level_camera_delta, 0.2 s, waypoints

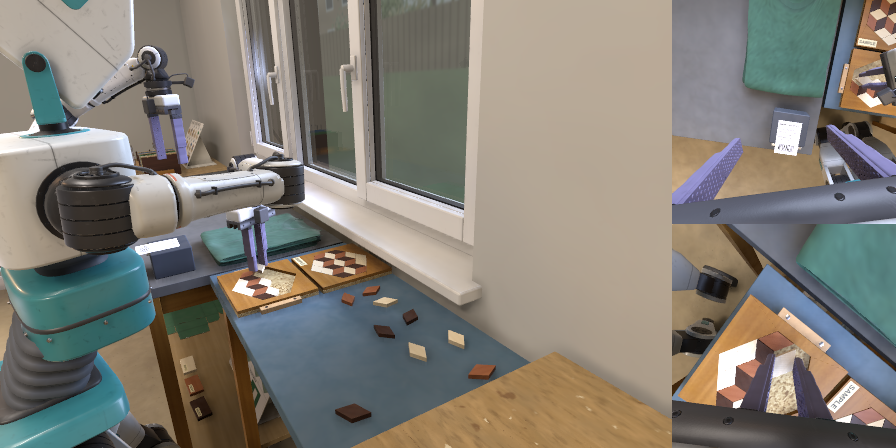R -236 459 1046, 0 100 0, 55 0 84, 28. L -472 189 1204, 0 100 0, 69 0 -72, 128. Base. Camera 505, -2 33 94, 100 6 0

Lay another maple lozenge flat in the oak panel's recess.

R501508500500500500472 L500500500 B500500500
